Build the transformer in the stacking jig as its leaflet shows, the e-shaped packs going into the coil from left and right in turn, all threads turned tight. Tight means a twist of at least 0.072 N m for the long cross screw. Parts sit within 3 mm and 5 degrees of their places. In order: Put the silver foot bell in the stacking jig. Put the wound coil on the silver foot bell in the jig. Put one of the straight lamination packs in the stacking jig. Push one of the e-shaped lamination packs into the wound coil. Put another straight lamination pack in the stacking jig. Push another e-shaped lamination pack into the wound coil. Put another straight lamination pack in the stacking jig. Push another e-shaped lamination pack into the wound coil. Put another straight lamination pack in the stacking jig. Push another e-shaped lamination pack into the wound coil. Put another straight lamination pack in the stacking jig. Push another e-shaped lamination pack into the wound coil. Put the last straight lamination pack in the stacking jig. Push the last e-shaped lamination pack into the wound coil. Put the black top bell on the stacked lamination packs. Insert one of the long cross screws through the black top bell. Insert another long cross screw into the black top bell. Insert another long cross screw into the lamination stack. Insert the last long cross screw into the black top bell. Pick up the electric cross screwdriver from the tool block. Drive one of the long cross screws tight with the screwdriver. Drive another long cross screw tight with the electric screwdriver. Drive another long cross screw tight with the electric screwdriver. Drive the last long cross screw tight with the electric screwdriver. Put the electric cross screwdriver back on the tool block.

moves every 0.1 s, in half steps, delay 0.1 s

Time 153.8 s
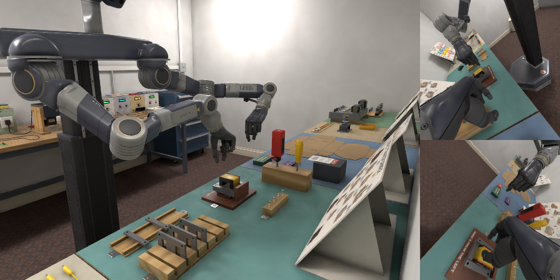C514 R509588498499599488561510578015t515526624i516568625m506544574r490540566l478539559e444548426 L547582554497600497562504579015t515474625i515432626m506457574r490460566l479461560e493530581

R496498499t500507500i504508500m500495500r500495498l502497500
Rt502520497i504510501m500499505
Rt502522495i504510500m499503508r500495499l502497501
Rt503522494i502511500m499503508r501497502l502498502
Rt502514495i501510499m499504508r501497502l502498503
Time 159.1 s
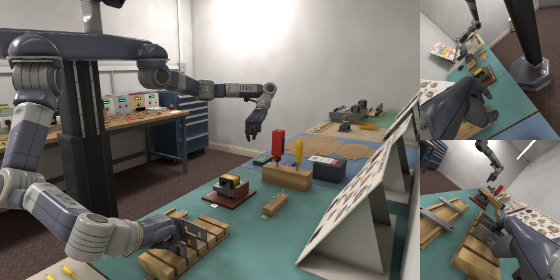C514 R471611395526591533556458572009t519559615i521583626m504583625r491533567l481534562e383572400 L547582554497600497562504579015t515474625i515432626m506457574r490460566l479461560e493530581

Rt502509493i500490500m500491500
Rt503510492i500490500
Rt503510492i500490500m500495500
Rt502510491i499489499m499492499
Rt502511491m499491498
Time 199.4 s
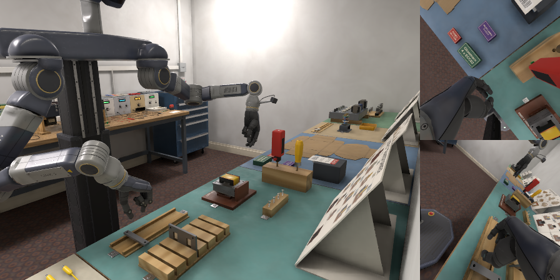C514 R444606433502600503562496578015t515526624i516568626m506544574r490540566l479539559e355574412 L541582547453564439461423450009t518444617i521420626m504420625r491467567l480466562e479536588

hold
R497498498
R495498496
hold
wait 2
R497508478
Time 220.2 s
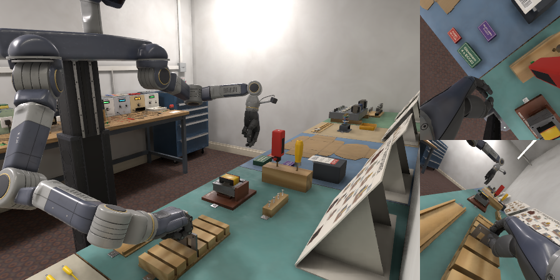C514 R477609403525591533556458572000t520562614i522575627m504574626r491533568l480534562e385572400 L541583546453564439461423450009t518444617i521420626m504420625r491467567l480466562e479536588

R499424502502502501500
R497408508499510507500
R498398519496520512500
R501416531493536522500e485490486
R504444544490548533500
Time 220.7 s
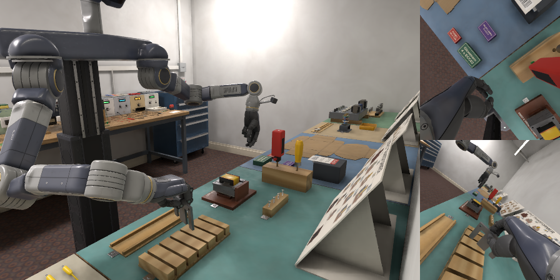C514 R477587405523593530563462568000t522562614i521576627m504571625r491533568l480534562e382569396 L541583546453564439461423450009t518444617i521420626m504420625r491467567l480466562e479536588

R505464549490552535500
R508472549491554534500
R509478547494556534500
R509480547497556533500
R509484547501556534500
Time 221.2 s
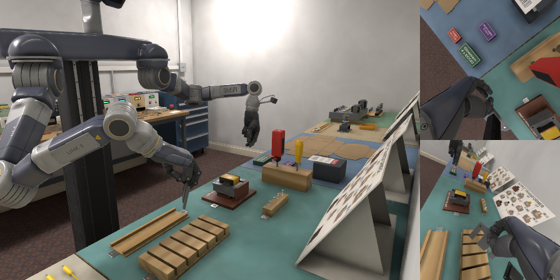C514 R479577417503599514595493532000t522562614i521576627m504571625r491533568l480534562e386565391 L541583547453564439461423450009t518444617i521420626m504420625r491467567l480466562e479536588

R510486546504558534500
R511488544507558533500
R512490543511558531500
R512492543514558528500
R512496543516558528500e562482521
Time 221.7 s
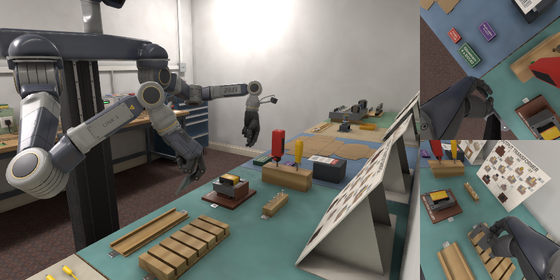C514 R482574430481595523595524480000t522562614i521576627m504571625r491533568l480534562e406558391 L541583547453564439461423450009t518444617i521420626m504420625r491467567l480466562e479536588

R512498540519558525500e553488523
R512500537521558522500e542498528
R512502537524558518500
R511504539525558517500e520506523
R511508539526558512500e509504515
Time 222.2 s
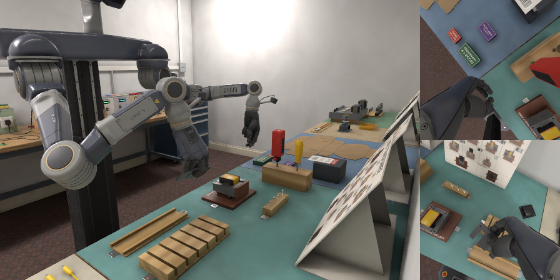C514 R486574442480584551564550442000t522562614i521576627m504571625r491533568l480534562e419557398 L541583547453564439461423450009t518444617i521420626m504420625r491467567l480466562e479536588

R510510536525560510500e501516518
R509512535528560506500e494532528
R509514537530558503500e484540533
R508518539530558501500e473544538
R508522539531558499500e465548541
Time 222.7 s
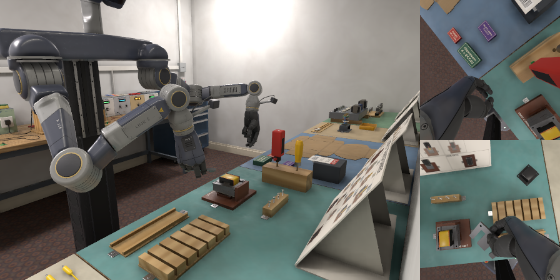C514 R490577453509566574524571434000t522563614i521576627m504571625r491533568l480534562e418563404 L541583547453564439461423450009t518444617i521420626m504420625r491467567l480466562e479536588

R507528541532556495500e454554546
R507532541533554490500e443558560
R508540542531550489500e438554566
R511548541527544491500
R513556535518530494500
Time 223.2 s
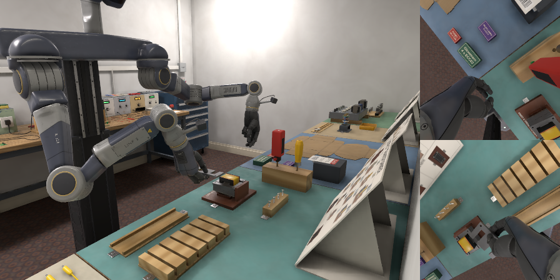C514 R495585465551541575498588453000t522563614i521576627m504571625r491533568l480534562e404578419 L541583547453564439461423450009t518444617i521420626m504420625r491467567l480466562e479536588

R515558527510514497500
R512550517
R507536511500502500500
R502522507
R499508504
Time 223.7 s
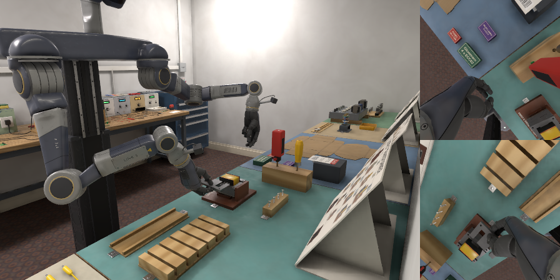C514 R499598471563533570494592462000t522563614i521576627m504571625r491533568l480534562e398582426 L541583546453564439461423450009t518444617i521420626m504420625r491467567l480466562e479536588

hold
hold
hold
hold
R490478490
R482454478500498497500
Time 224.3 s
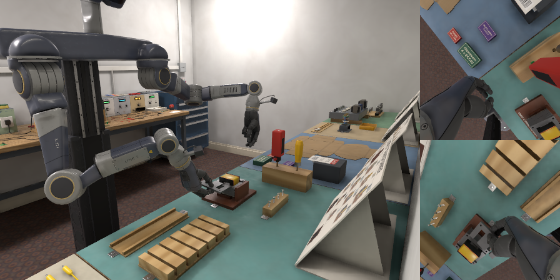C514 R499599472563533570494592462000t522563614i521576627m504571625r491533568l480534562e398582426 L541583547453564439461423450009t518444617i521420626m504420625r491467567l480466562e479536588

R471432462495492494500
R467422451490484490500
R469432445482472481500e490496477
R473450444474460472500e482498478
R476466449469454468500e478498483
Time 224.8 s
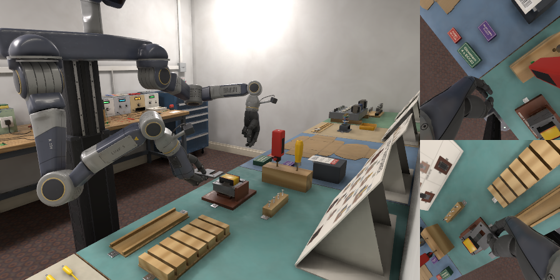C514 R492582460555534576511588453000t522563614i521577627m504571625r491533568l480534562e396582423 L541583547453564439461423450009t518444617i521420626m504420625r491467567l480466562e479536588

R480474454469454468500
R482480455468454470500
R482480455468454470500
R483482454469454468500
R484484455470454467500
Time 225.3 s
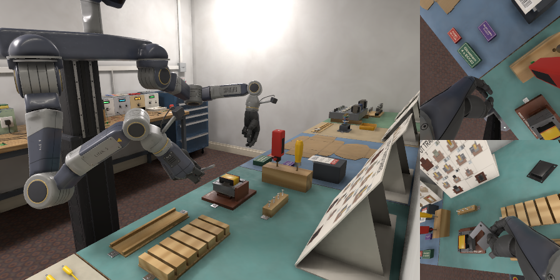C514 R486576446529547583560559446000t522563614i521576627m504571625r491533568l480534562e389581418 L541583547453564439461423450009t518444617i521420626m504420625r491467567l480466562e479536588

R483486457470452467500
R485488458472452468500
R486490456472454468500
R486492456472452468500
R488496457473452469500e497484462
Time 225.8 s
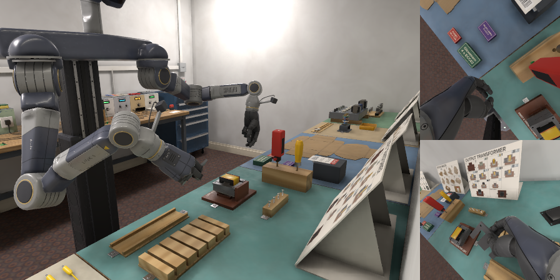C514 R483574435511561578590527466000t522563614i521576627m504571625r491533568l480534562e387579414 L541583546453564439461423450009t518444617i521420626m504420625r491467567l480466562e479536588

R488498457475452468500
R488500457475452468500
R488500460475450468500
R488502460476450469500
R489504459476450469500
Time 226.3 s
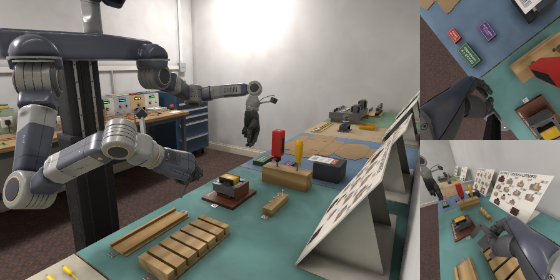C514 R479575424499577563600495508000t522563614i521576627m504571625r491533568l480534562e388575405 L541583546453564439461423450009t518444617i521420626m504420625r491467567l480466562e479536588

R489506459476450469500
R491508460476450469500
R489508459476450469500
R488508460476450469500
R489510461478450470500
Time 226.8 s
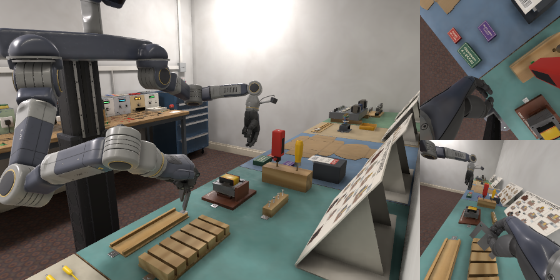C514 R477578410498591541576475559000t522563614i521576627m504571625r491533568l480534562e393567395 L541583546453564439461423450009t518444617i521420626m504420625r491467567l480466562e479536588

R489514461479450471500e518468471
R488520463479454471500
R489528466481460475500
R491540475485468481500
R494550482488476486500
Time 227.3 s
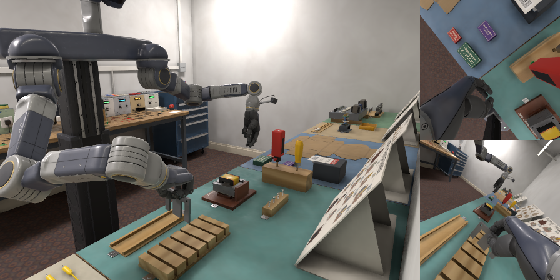C514 R475584401506596527543473586000t522563614i521576627m504571625r491533568l480534562e396562390 L541583546453564439461423450009t518444617i521420626m504420625r491467567l480466562e479536588

R495554491493488492500
R495550496498496496500
R496542499
R497534500
R498520499
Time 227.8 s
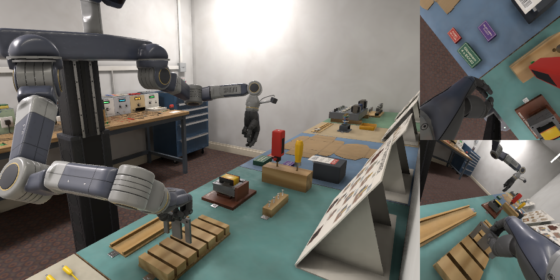C514 R475598399509597524534475591000t522563614i521576627m504571625r491533568l480534562e396564392 L541583547453564439461423450009t518444617i521420626m504420625r491467567l480466562e479536588

R497508500
hold
hold
hold
R498506496501498498500
R499512494
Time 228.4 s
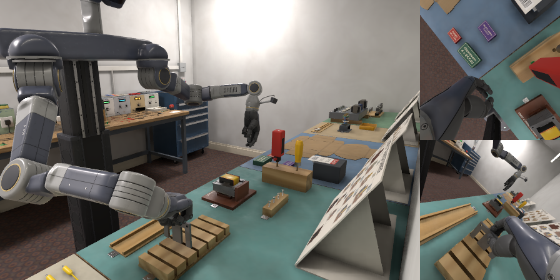C514 R475600399509597523534475591000t522563614i521576627m504571625r491533568l480534562e396564393 L541583547453564439461423450009t518444617i521420626m504420625r491467567l480466562e479536588

R500514497503498500500
R500512497501498498500
R500510497501498498500
R500508497
R500506497
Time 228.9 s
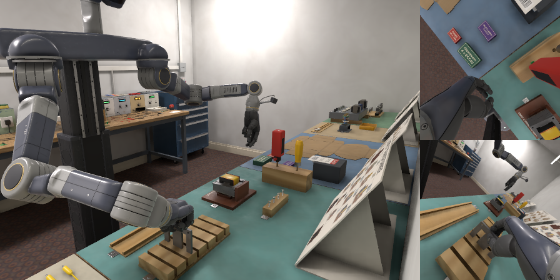C514 R476604398510596525532473591000t522563613i521577627m504571625r491533568l480534562e398564393 L541583547453564439461423450009t518444617i521420626m504420625r491467567l480466562e479536588

hold
hold
Rt496491506i500505500m500508500
Rt493482509i500508500m500509500
R497504500t491475511i500510500m500509500
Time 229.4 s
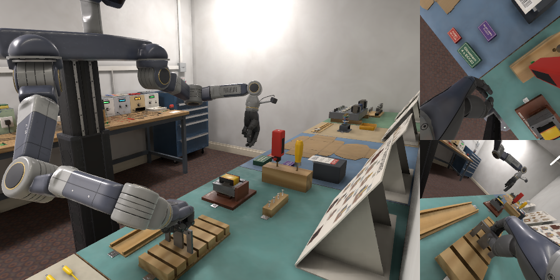C514 R476604398510596526532473591000t522563614i521578627m504573625r491533568l480534562e399563393 L541583547453564439461423450009t518444617i521420626m504420625r491467567l480466562e479536588

Rt496487505i500505499m500509500
R496500502t501504498i500499499m500504500
Rt504512495i500497499
Rt503511495m500499500
R498498499i500499500
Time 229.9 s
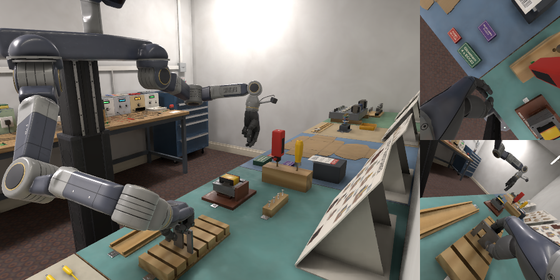C514 R476605398509596525532473591020t517550620i521584626m504584625r491533568l480534562e398564393 L541583547453564439461423450009t518444617i521420626m504420625r491467567l480466562e479536588

Rt501503498
hold
hold
hold
R497500500500502500500
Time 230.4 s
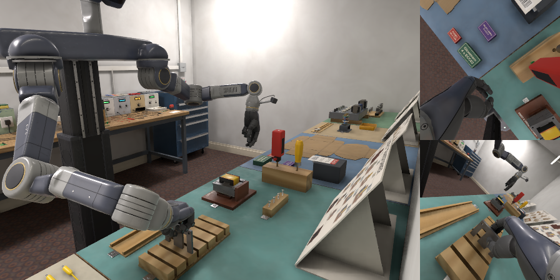C514 R476605398509596525532473591012t519556617i521583626m504583625r491533568l480534562e398564393 L541583547453564439461423450009t518444617i521420626m504420625r491467567l480466562e479536588

hold
R497498500501502498500
R497498500501504498500
R496498499501504498500
hold
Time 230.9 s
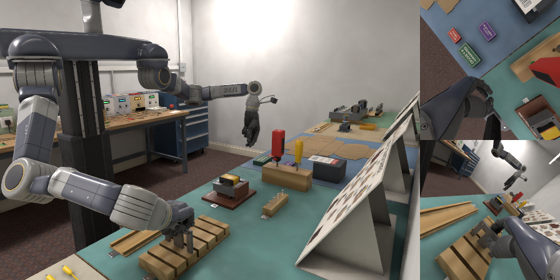C514 R476605398511596526534472590012t519556617i521583626m504583625r491533568l480534562e397565394 L541583547453564439461423450009t518444617i521420626m504420625r491467567l480466562e479536588

R497500500503502500500
R497500500503504500500e495498496
hold
R496498499501502498500
R496498502501502498500
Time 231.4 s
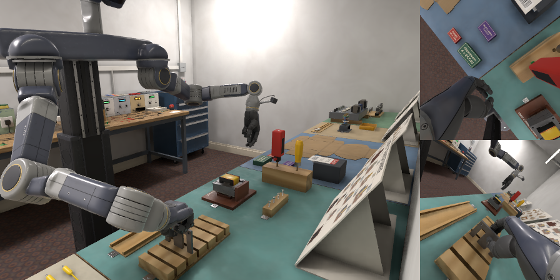C514 R476605398512596527536471589012t519556617i521583626m504583625r491533568l480534562e396565393 L541583547453564439461423450009t518444617i521420626m504420625r491467567l480466562e479536588

R496498502501504498500
hold
R497500500501502498500
R497500500501502498500
R496498499503504500500
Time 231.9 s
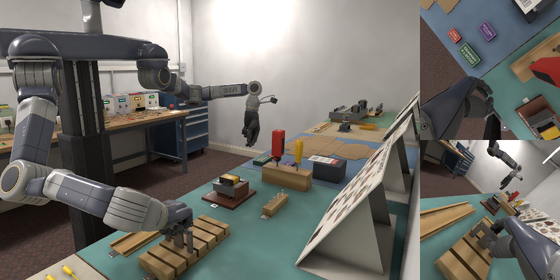C514 R476605399513595527538470587012t519556617i521583626m504583625r491533568l480534562e395566394 L541583547453564439461423450009t518444617i521420626m504420625r491467567l480466562e479536588

hold
R497500500501502498500
R497500500501502498500
R497498500500504500500
R497498500500504500500
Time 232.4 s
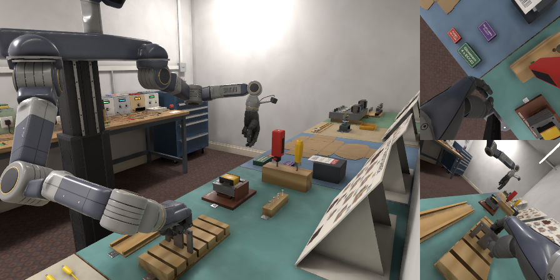C514 R476605399514595529540468586012t519556617i521583626m504583625r491533568l480534562e394567395 L541583547453564439461423450009t518444617i521420626m504420625r491467567l480466562e479536588

R497500500501502498500
R496498499501502498500
R496498499503504500500
hold
R497500500501502498500
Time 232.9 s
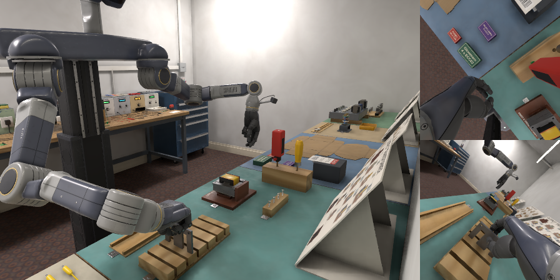C514 R476604399516594529543467584012t519556617i521583626m504583625r491533568l480534562e393568396 L541583547453564439461423450009t518444617i521420626m504420625r491467567l480466562e479536588

R497500500501502498500
R497500500501504498500
R497498500
R496498502501502498500
R497498500501502498500
